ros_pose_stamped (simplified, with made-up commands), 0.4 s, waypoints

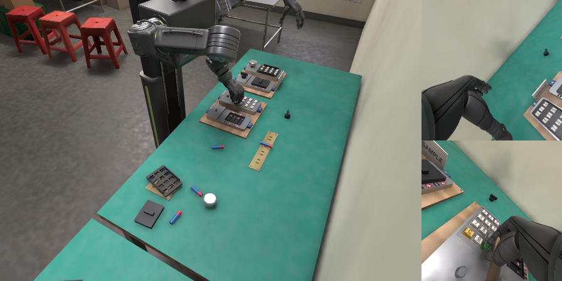R 315 53 44, 3 0 -100, 99 15 2, 6, tips 13 26 104, 14 52 105, 6 38 53, -8 36 47, -18 35 43. L 328 465 264, 0 0 -100, -100 0 0, 81, tips 13 10 103, 18 -89 104, 3 -90 105, -11 -90 102, -24 -88 86. Base. Camera 811 -768 763, -43 55 -72, 79 62 0
right_pose: {position: {x: 0.3151, y: 0.0534, z: 0.0437}, orientation: {x: 0.652, y: 0.758, z: 0.007, w: 0.011}}
right_gripper: {position: 0.0057}
right_thumb: {thumb_x: 0.0130, thumb_y: 0.0265, thumb_z: 0.1039}
right_index: {index_x: 0.0135, index_y: 0.0517, index_z: 0.1051}
right_middle: {middle_x: 0.0057, middle_y: 0.0379, middle_z: 0.0531}
right_ring: {ring_x: -0.0082, ring_y: 0.0362, ring_z: 0.0466}
right_little: {little_x: -0.0184, little_y: 0.0351, little_z: 0.0426}
left_pose: {position: {x: 0.3278, y: 0.4651, z: 0.2642}, orientation: {x: 0.707, y: -0.707, z: 0.000, w: 0.001}}
left_gripper: {position: 0.0806}
left_thumb: {thumb_x: 0.0127, thumb_y: 0.0104, thumb_z: 0.1033}
left_index: {index_x: 0.0177, index_y: -0.0891, index_z: 0.1042}
left_middle: {middle_x: 0.0034, middle_y: -0.0895, middle_z: 0.1052}
left_ring: {ring_x: -0.0105, ring_y: -0.0901, ring_z: 0.1021}
left_little: {little_x: -0.0237, little_y: -0.0879, little_z: 0.0857}
base: {forward: 0.0000, left: 0.0000, turn_left: 0.000}

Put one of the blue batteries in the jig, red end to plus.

right_pose: {position: {x: 0.3152, y: 0.0532, z: 0.1013}, orientation: {x: 0.652, y: 0.758, z: 0.007, w: 0.011}}
right_gripper: {position: 0.0071}
right_thumb: {thumb_x: 0.0129, thumb_y: 0.0249, thumb_z: 0.1039}
right_index: {index_x: 0.0125, index_y: 0.0539, index_z: 0.1051}
right_middle: {middle_x: 0.0057, middle_y: 0.0366, middle_z: 0.0606}
right_ring: {ring_x: -0.0081, ring_y: 0.0342, ring_z: 0.0540}
right_little: {little_x: -0.0180, little_y: 0.0335, little_z: 0.0479}
left_pose: {position: {x: 0.3278, y: 0.4649, z: 0.2642}, orientation: {x: 0.707, y: -0.707, z: 0.000, w: 0.001}}
base: {forward: 0.0000, left: -0.0002, turn_left: 0.000}
